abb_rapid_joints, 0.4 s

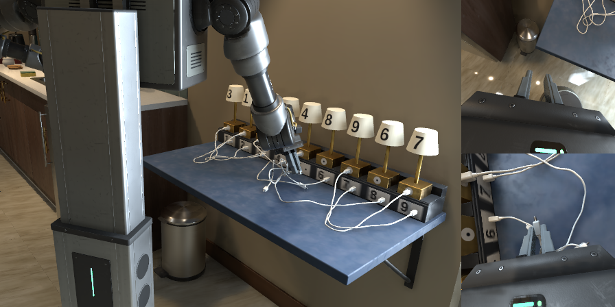R joints 22 14 -11 72 -23 -111 145, 485 -389 74, -25 -44 -86, -87 49 0, 12. L joints 30 73 -66 130 -29 -41 89, 411 332 200, 53 -22 -82, -39 -92 0, 25. Torso joints 923. Base. Camera -891 -546 604, 91 26 -33, 29 -96 3
T_ROB_R: MoveAbsJ [22.2,14.4,-11.3,72.5,-22.8,-111.3,144.7], vmax, fine, tool0;
T_ROB_R: g_MoveTo 11.9;
T_ROB_L: MoveAbsJ [30.5,72.6,-66.2,130.1,-29.2,-41.0,88.7], vmax, fine, tool0;
T_ROB_L: g_MoveTo 24.8;
Set_torso [922.9];
Set_base [0.0,0.0,0.0];

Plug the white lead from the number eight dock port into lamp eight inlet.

T_ROB_R: MoveAbsJ [16.3,17.3,-7.0,80.5,-25.0,-110.6,139.5], vmax, fine, tool0;
T_ROB_R: g_MoveTo 6.8;
T_ROB_L: MoveAbsJ [30.5,72.6,-66.2,130.2,-29.2,-41.2,88.7], vmax, fine, tool0;
Set_base [-0.1,0.0,0.0];
